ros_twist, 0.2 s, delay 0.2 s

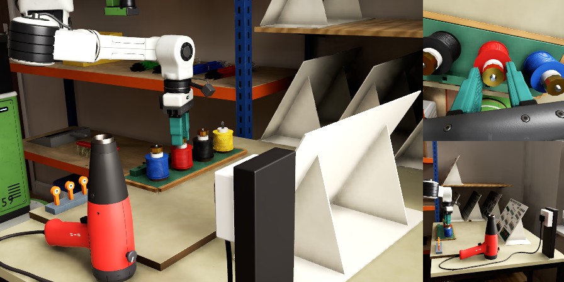R 720 82 109, 0 1 -100, 36 -93 -1, 36. Base. Camera 1597 -908 484, -59 76 -28, 79 61 -3

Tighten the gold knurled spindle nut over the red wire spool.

twist: {linear: {x: 0.000, y: 0.000, z: 0.000}, angular: {x: 0.00, y: 0.00, z: 0.00}}
gripper: {position: 0.002}
cmd_vel: {linear: {x: 0.000, y: 0.000}, angular: {z: 0.00}}
